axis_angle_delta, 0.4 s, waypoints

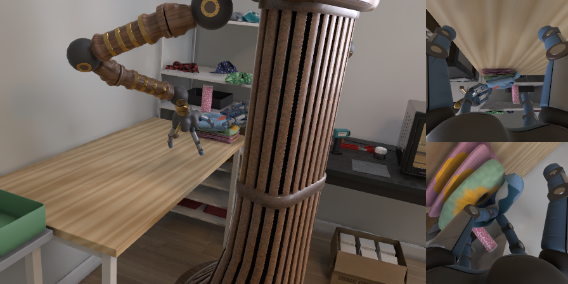R 527 -467 901, 79 40 -47, 42 21 88, 1, tips 0 -10 177, 118 0 176, 0 11 176, -116 0 177. L 436 -83 899, 24 -60 -77, 47 76 -44, 195, tips 0 110 179, 110 0 179, 0 -110 179, -110 0 179. Base. Camera -718 1112 1427, 62 -72 -32, -74 -67 9

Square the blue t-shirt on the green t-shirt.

right position: -0.9 -0.5 0.0; rotation: 0.12 0.09 0.99 0.5; gripper: 0.0; thumb: 0.0 1.9 -1.3; index: -0.2 0.0 0.1; middle: 0.0 -2.8 -2.0; ring: 0.0 0.0 0.0
left position: 0.0 0.0 0.0; thumb: 0.0 0.1 0.0; index: 0.0 0.0 0.0; middle: 0.0 0.0 0.0; ring: 0.0 0.0 0.0
base: 0.0 0.0 0.0
